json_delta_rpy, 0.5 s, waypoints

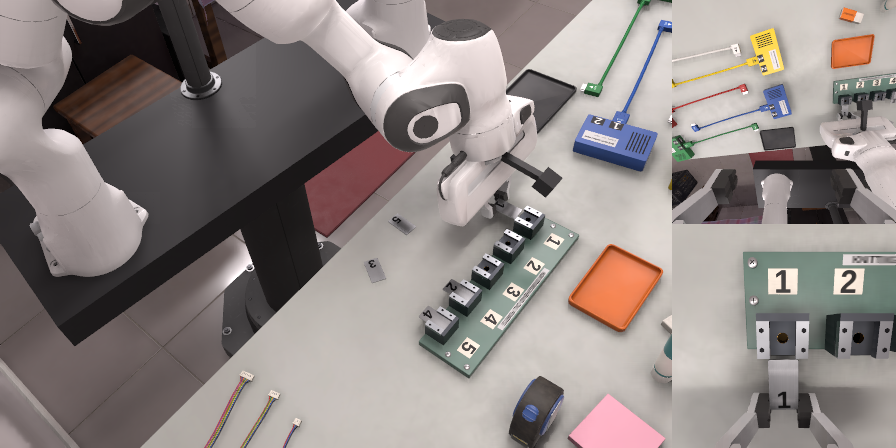R 530 104 832, 26 3 -97, 13 -99 0, 21. L 612 320 1137, 0 0 -100, 0 -100 0, 80. Camera 906 -428 1578, -53 35 -77, 65 75 -11

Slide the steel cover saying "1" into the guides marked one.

{"right": {"position": {"x": 6.6, "y": 1.3, "z": 0.0}, "grip": 0.00}, "left": {"position": {"x": 0.1, "y": -0.2, "z": 0.0}}}
